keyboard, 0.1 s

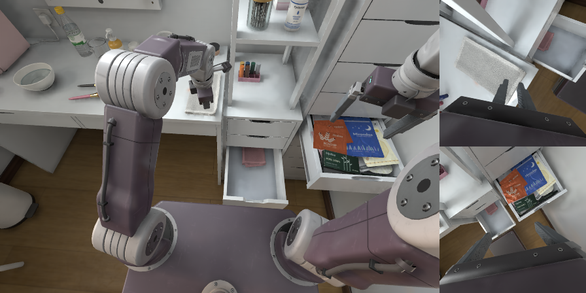R 337 371 290, 7 98 16, 91 0 -41, 110. L -54 554 540, -1 95 31, 18 30 -94, 24. Camera 1375, 0 85 52, 100 0 0

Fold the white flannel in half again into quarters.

L> a7 r3 i2 e4 j1 z25
